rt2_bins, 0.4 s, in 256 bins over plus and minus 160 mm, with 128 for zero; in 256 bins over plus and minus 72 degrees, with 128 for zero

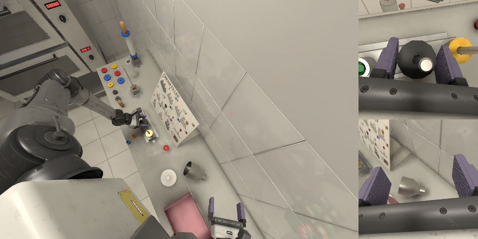R 250 -155 394, 77 54 -35, 57 -82 0, 94. L 267 437 127, 56 -38 -73, -56 -83 0, 55. Base. Head 45 69. Camera 200 40 1011, 26 26 -93, 71 -71 0

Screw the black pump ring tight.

0 128 128 128 128 128 128 0 126 128 128 128 128 77 122 128 128 128 128 128
